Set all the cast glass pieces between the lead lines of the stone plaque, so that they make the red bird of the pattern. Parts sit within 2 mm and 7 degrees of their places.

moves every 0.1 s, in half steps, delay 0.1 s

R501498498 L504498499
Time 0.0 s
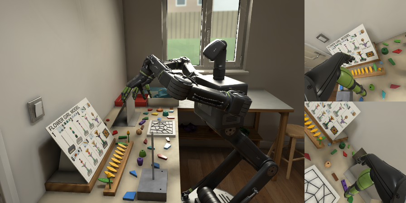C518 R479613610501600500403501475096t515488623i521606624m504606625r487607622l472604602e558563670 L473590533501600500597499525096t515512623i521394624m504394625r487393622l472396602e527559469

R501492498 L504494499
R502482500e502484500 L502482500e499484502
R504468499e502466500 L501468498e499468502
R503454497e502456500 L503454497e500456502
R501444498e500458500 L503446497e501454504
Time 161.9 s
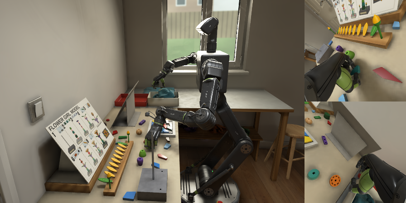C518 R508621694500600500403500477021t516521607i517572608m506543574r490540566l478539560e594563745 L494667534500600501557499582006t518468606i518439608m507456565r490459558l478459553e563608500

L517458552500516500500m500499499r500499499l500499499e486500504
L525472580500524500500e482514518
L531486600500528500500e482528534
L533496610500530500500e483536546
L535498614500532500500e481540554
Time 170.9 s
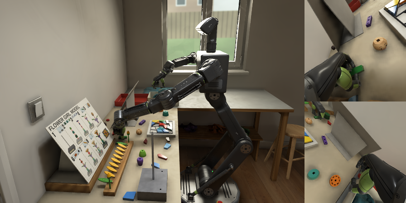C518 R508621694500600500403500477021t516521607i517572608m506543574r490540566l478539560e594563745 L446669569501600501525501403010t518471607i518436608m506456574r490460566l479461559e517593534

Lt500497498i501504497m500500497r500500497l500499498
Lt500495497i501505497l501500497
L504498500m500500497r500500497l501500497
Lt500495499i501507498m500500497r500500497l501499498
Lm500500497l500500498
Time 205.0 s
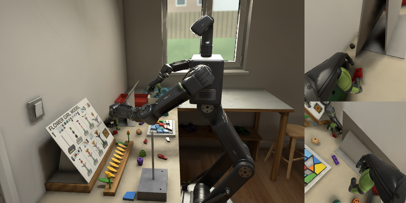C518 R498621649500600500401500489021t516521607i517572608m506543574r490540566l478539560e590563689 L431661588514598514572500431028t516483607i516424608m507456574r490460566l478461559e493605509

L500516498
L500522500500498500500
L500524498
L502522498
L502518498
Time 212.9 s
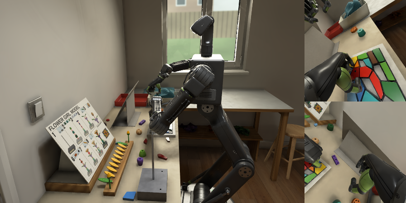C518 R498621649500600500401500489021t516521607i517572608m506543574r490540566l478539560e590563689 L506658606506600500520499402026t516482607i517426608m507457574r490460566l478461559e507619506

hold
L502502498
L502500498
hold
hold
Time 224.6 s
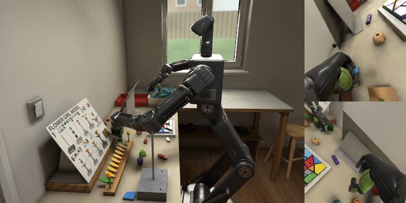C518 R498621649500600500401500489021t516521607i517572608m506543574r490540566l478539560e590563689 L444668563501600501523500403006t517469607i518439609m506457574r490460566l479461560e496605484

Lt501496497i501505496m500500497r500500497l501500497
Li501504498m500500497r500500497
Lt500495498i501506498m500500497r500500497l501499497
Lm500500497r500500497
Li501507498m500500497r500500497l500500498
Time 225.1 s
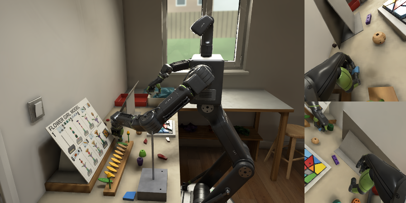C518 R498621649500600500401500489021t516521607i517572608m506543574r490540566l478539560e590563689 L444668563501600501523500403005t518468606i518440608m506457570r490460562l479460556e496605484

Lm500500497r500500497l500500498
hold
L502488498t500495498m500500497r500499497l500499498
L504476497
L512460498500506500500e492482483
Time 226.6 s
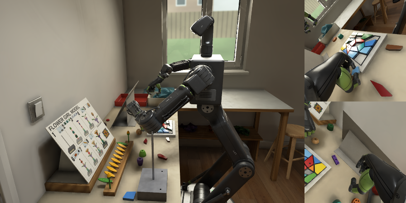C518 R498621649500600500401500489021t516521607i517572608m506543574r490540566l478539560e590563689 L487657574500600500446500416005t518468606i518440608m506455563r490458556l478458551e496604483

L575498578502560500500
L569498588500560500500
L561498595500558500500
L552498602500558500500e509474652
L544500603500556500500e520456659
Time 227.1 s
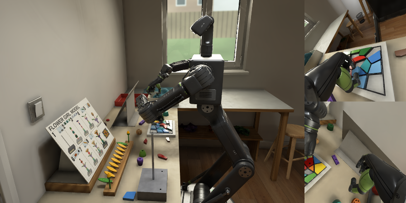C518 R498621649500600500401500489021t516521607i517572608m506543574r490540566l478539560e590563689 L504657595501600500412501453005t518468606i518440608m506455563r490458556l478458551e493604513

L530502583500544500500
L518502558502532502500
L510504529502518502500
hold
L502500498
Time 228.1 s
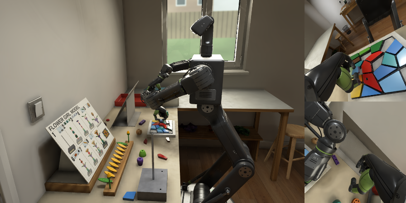C518 R498621649500600500401500489021t516521607i517572608m506543574r490540566l478539560e590564689 L512659615501600500401501487005t518468606i518440608m506455563r490458556l478458551e501596544

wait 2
L500502498
L500506498
L502508498
L501508496
L501508496
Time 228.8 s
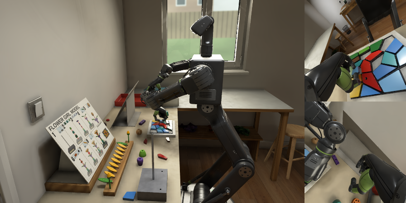C518 R498621649500600500401500489021t516521607i517572608m506543574r490540566l478539560e590564689 L512660615501600500401501487005t518468606i518440608m506455563r490458556l478458551e501597544

L502506498500500500500t500496498i501505497r500499500
Lt500499499i500502499
Lt500501500i500499500r500501500
Lt500503500i500497501r500501500
Lt500505501i500495500
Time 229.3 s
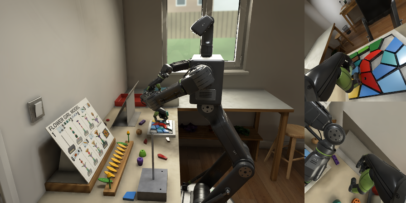C518 R498621649500600500401500489021t516521607i517572608m506543574r490540566l478539560e590564689 L512662615501600500401501487006t518468607i518439608m506455563r490458556l478458551e502597545

Lt500504500
Lt500502500i499496501
L499500496
hold
Li499498502
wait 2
L501496496500498500500t499503500i499493501m500501505r500500503l500501501
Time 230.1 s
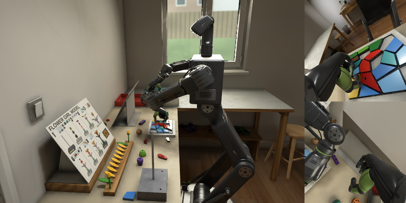C518 R498621649500600500401500489021t516521607i517572608m506543574r490540566l478539560e590564689 L512662615501600500401501487013t518472606i518435608m506455563r490458556l478458551e502597545

L499490494500494500500i499492501m500501506r500501504l501502505
L496484486500482500500m500500506r500501507l500501504
L491480475500468500500i500500499m500500506
L484484458500452500500i500503499m500501505r500500504l500500502e458508413
L481490448500440500500e459508393
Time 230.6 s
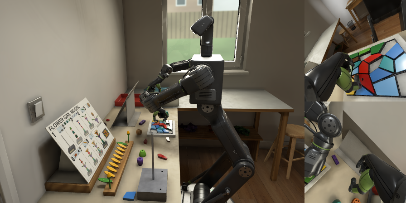C518 R498621649500600500401500489021t516521607i517572608m506543574r490540566l478539560e590564689 L510659611501600500404501470018t517475606i517429608m507456572r490460564l478460556e498599537

L480496442500436500500i500502500r500500502e470512387
L480498444502436500500l500500502e483514391
L478498444502436500500
L480498444500436500500l501500501
L480498442500434500500m500500501l501500501
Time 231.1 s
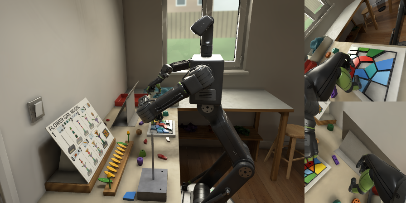C518 R498621649500600500401500489021t516521607i517572608m506543574r490540566l478539560e590564689 L504658597501600500437500422016t517475606i517431608m506457574r490460566l478460559e491601508

L478498442500434500500
L478498442500436498500l500501501
L480498442500436498500
L480498444500434500500
L480498444500434500500
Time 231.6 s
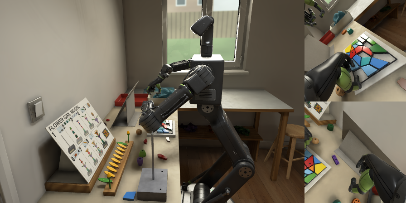C518 R498621649500600500401500489021t516521607i517572608m506543574r490540566l478539560e590563689 L498658581501600500493500400016t517475606i517431608m506457575r490460566l478461560e495604484

L478498442500436500500
L478500442500436500500
L478500444498434500500
L478500444498434500500
L478498444498436502500
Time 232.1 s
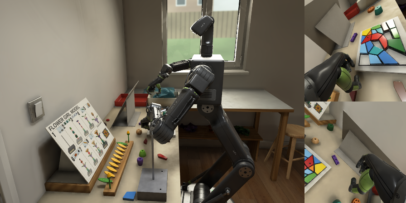C518 R498621649500600500401500489021t516521607i517572608m506543574r490540566l478539560e590563689 L491658567501600500552500414016t517475606i517431608m506457575r490460566l478461560e508610470

L478500442498436502500
L479502446500436500500
L481504448500438500500e528516496
L486508459498450500500
L490512473498464500500
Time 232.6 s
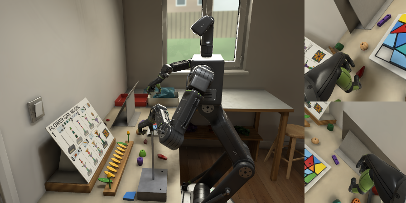C518 R498621649500600500401500489021t516521607i517572608m506543574r490540566l478539560e590564689 L485659553501600501590500457016t517475606i517431608m506457575r490460566l478461560e518615465

L496512486498480500500
L499508494
hold
L502502498500500500500
hold
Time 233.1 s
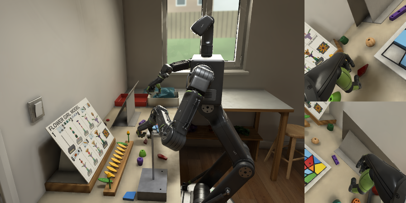C518 R498621649500600500401500489021t516521607i517572608m506543574r490540566l478539560e590564689 L484661550501600500595499468016t517475606i517431608m506457575r490460566l478461560e521617466

hold
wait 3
L503506504
L503516508
L503524508
L503526506
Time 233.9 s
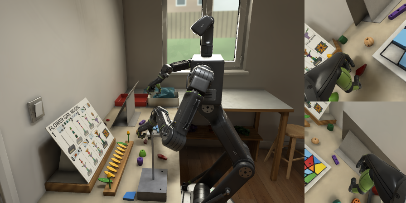C518 R498621649500600500401500489021t516521607i517572608m506543574r490540566l478539560e590564689 L485664551501600500595499469016t517475606i517431608m506457575r490460566l478461560e521618467

L502522502
L502518498
L502510498
hold
hold
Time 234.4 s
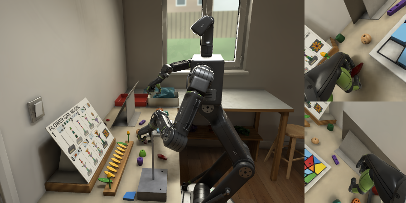C518 R498621649500600500401500489021t516521607i517572608m506543574r490540566l478539560e590564689 L485669552501600500595499469016t517475606i517431608m506457575r490460566l478461560e523620468

Lt501495500i501505500
hold
Li501505500
Lt500498500i500505500
Lt499500500i500501500
Lt499501499i500502499m500500499
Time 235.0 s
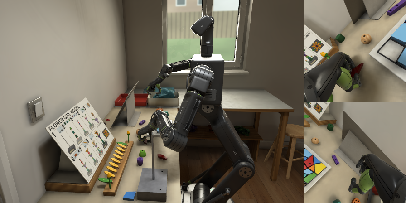C518 R498621649500600500401500489021t516521607i517572608m506543574r490540566l478539560e590564689 L485669552501600500595499469009t518471607i518437608m507457575r490460566l478461560e523620468

Lt500498498i501504497m500500497r500500497l501499498
Lt501495498i501505497
Lm500500497r500500497l501499497
Lt501494498i501507498m500500497r500500497
Lm500500497l500500498
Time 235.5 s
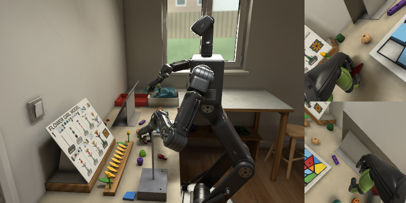C518 R498621649500600500401500489021t516521607i517572608m506543574r490540566l478539560e590564689 L485669552501600500595499469008t518470606i518437607m507457571r490460563l479460557e523620468

Lm500500497r500500497l500500498
Lm500500497l500500498
L502498498m500500497r500499497l500499498
L502488498
L502474500502502500500t500495497m500500497r500499497l500499498
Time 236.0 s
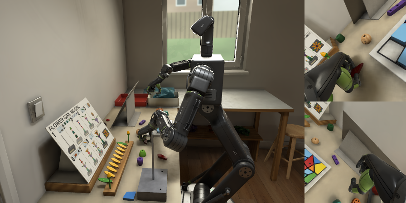C518 R498621649500600500401500489021t516521607i517572608m506543574r490540566l478539560e590564689 L485668552501600500595499469008t518470607i518438608m507457566r490459559l478459554e523620468

L502456502502508500500
L505442507500516500500
L510434517500532500500i501507496m500498499r500499499l500499499e463472493
L518436526500548500500
L521452533500560500500
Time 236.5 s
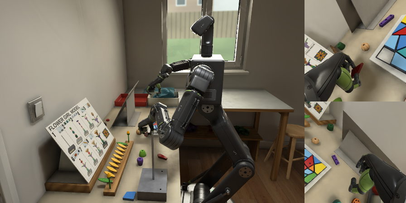C518 R498621649500600500401500489021t516521607i517572608m506543574r490540566l478539560e590564689 L486655555501600500588500452009t518470607i518438608m507455563r490458556l478458551e518616467

L525470537500564500500
L525484537502566500500
L525494537502566498500
L525498537502566498500
L526500539502566500500
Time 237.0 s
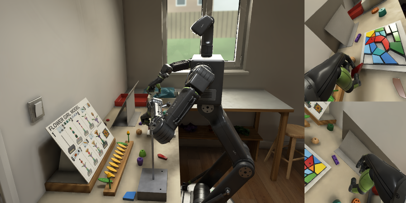C518 R498621649500600500401500489021t516521607i517572608m506543574r490540566l478539560e590564689 L493650565501600500545499411009t518470607i518438608m507455563r490458556l478458551e508608467

L526500539502566500500
L526498539502566500500
L526498539500566500500
L526498539500566500500
L523498537502564498500
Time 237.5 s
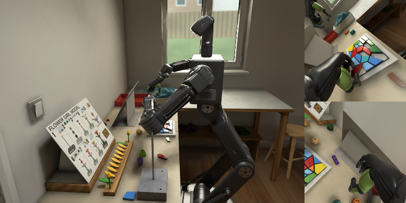C518 R498621649500600500401500489021t516521607i517572608m506543574r490540566l478539560e590563689 L500650576500600499485500401009t518470607i518438608m507455563r490458556l478458551e497602476

L525498537502566498500
L525498537500566500500
L526498539500566500500
L526498539502566500500
L525500537502564500500
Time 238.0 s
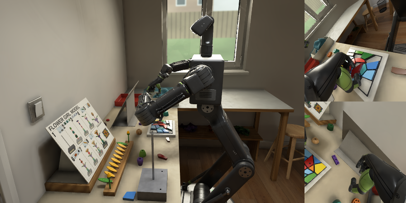C518 R498621649500600500401500489021t516521607i517572608m506543574r490540566l478539560e590563689 L506650587501600500431501428009t518470607i518438608m507455563r490458556l478458551e490599495

L525506535500564500500
L525514533500562500500
L520528526500550500500
L512536516500536502500
L507532507502520502500
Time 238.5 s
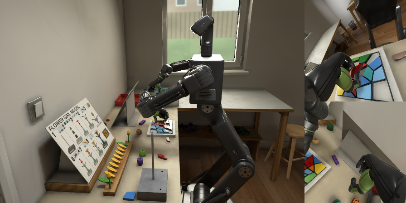C518 R498621649500600500401500489021t516521607i517572608m506543574r490540566l478539560e590563689 L512655596502600499404501473009t518470607i518438608m507455563r490458556l478458551e490599517

L504520501
L502510498500502500500t499495497r499499500
hold
hold
hold
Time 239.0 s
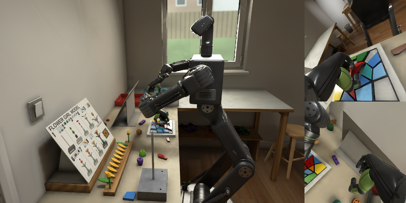C518 R498621649500600500401500489021t516521607i517572608m506543574r490540566l478539560e590564689 L512659596501600500402501479009t518470607i518437608m507455563r489457556l478458551e493600522

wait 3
L500502498
L500506498
L500508498
L500508498
L502508498
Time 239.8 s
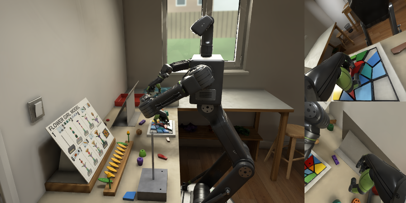C518 R498621649500600500401500489021t516521607i517572608m506543574r490540566l478539560e590564689 L512660597501600500402501479009t518470607i518437608m507455563r489457556l478458551e493601522

L502508498t499496498i501506497
Lt500499499i501502499
Lt500501500i500499500
L502500498500500502500t500504500i500497500
Lt500505500i499496500
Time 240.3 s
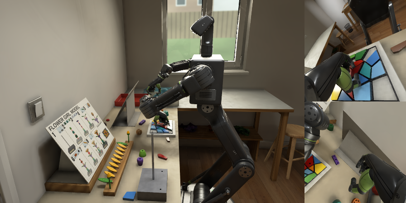C518 R498621649500600500401500489021t516521607i517572608m506543574r490540566l478539560e590564689 L512662597501600500402501479010t518470607i518437608m507455563r489457556l478458551e493601522

hold
Li499497501
hold
Li499497501
Lt499500500
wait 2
L502490498t499510501i498485501m500501505r500502503l501502503e494492501
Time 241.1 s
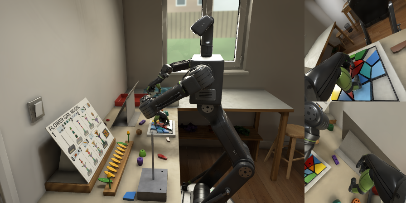C518 R498621649500600500401500489021t516521607i517572608m506543574r490540566l478539560e590564689 L512662597501600500402501479016t517475606i517433607m507455563r489457556l478458551e493601522

L502480498i498483501m500502507r500501503l501503505e492486499
L495462495502498500500i499490500m500502508r500502506l500501503
L486446490502496500500i500500499m500500506l501502503
L466438474500492500500i500504500r500500504l501501503
L446434459500488500500i500503500m500500502r500500502
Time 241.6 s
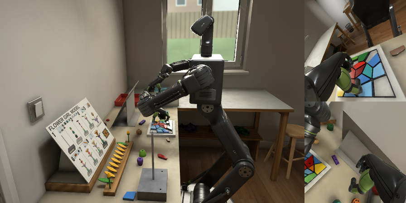C518 R498621649500600500401500489021t516521607i517572608m506543574r490540566l478539560e590563689 L510653595501600500403501477032t516485607i516419608m507457572r490460563l479461556e491598520

L427436441500482500500r500500502l500500502
L416436431500480500500r500500502
L415436425500480500500l500500501e478460426
L419436422500480500500e482458428
L425436422500480498500e489458431
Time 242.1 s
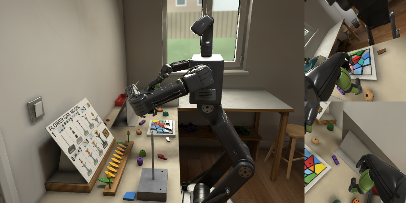C518 R498621649500600500401500489021t516521607i517572608m506543574r490540566l478539560e590563689 L489636578500600501408500461031t516485607i516421608m507457574r490459566l478461559e484589502

L428434419500480500500e495462434
L434436418498480500500e501466435
L438438416498480500500e504468439
L442436417500480500500e506466441
L448436414500478500500e510464440
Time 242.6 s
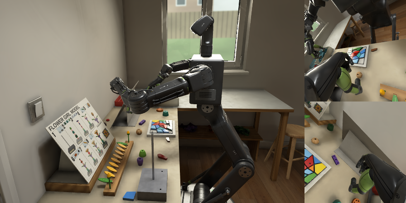C518 R498621649500600500401500489021t516521607i517572608m506543574r490540566l478539560e590563689 L470619557500600501417501444031t516485607i516421608m507457574r490459566l478461559e483579483

L454436413500478500500e512466444
L460438413500480500500e515468447
L463444410500480500500e519470447
L469454409498480500500
L473470407498480500500
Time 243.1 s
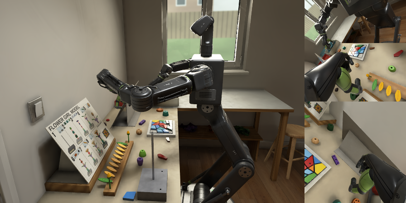C518 R498621649500600500401500489021t516521607i517572608m506543574r490540566l478539560e590563689 L458603534500600501429501429031t516485607i516421608m507457574r490459566l478461559e487570467

L479486406500480498500
L483496407500480498500
L489498405500480500500
L495498404500480502500
L499498403498480500500e546486449
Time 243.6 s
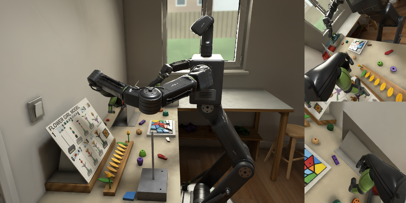C518 R498621649500600500401500489021t516521607i517572608m506543574r490540566l478539560e590563689 L453601509500600501444501417031t516485607i516421608m507457574r490459566l478461559e496568453

L505498402498480500500
L509498402500480500500
L514498399500480500500
L520498398500480500500
L524498398500480500500
